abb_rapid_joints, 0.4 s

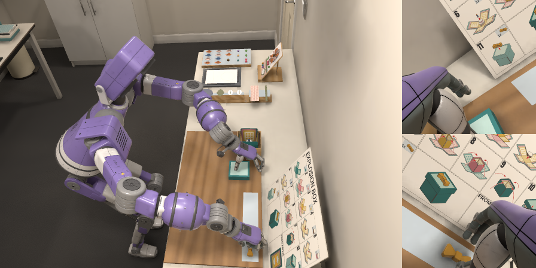R joints -45 123 58 62 106 -37 0, 655 -454 54, 0 0 -100, 100 1 0, 37, tips 15 21 124, 24 72 125, 6 73 125, -10 40 66. L joints 114 -1 -84 66 45 -77 70, 640 -106 58, 0 -1 -100, -100 -1 0, 88, tips 17 2 126, 23 -99 126, 6 -103 125, -10 -40 66. Torso joints 330. Base. Camera 663 -1092 1269, -14 69 -71, 99 11 -10
T_ROB_R: MoveAbsJ [-44.9,122.5,58.3,61.9,106.0,-37.3,0.1], vmax, fine, tool0;
T_ROB_R: g_MoveTo 36.7;
T_ROB_R: Set_thumb [14.7,20.7,124.2];
T_ROB_R: Set_index [24.0,72.2,125.0];
T_ROB_R: Set_middle [6.1,72.6,125.1];
T_ROB_R: Set_ring [-9.8,40.0,65.8];
T_ROB_L: MoveAbsJ [113.9,-0.6,-83.7,66.0,44.9,-77.4,69.5], vmax, fine, tool0;
T_ROB_L: g_MoveTo 87.7;
T_ROB_L: Set_thumb [17.0,1.6,126.0];
T_ROB_L: Set_index [23.3,-98.6,126.5];
T_ROB_L: Set_middle [6.5,-103.5,125.3];
T_ROB_L: Set_ring [-9.7,-40.2,65.7];
Set_torso [329.9];
Set_base [0.0,0.0,0.0];

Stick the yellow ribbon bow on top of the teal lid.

T_ROB_R: MoveAbsJ [-42.9,122.3,58.6,62.0,106.3,-39.8,-0.7], vmax, fine, tool0;
T_ROB_R: g_MoveTo 36.8;
T_ROB_R: Set_thumb [14.8,20.5,124.2];
T_ROB_R: Set_index [24.2,71.5,125.1];
T_ROB_R: Set_middle [6.1,72.8,125.1];
T_ROB_R: Set_ring [-9.8,40.0,65.9];
T_ROB_L: MoveAbsJ [114.2,5.6,-83.3,81.6,44.4,-84.7,75.8], vmax, fine, tool0;
T_ROB_L: g_MoveTo 95.2;
T_ROB_L: Set_thumb [15.0,8.7,124.0];
T_ROB_L: Set_index [23.7,-102.8,125.0];
T_ROB_L: Set_middle [6.5,-103.3,125.3];
T_ROB_L: Set_ring [-9.7,-40.3,65.3];
Set_base [0.0,0.2,0.0];
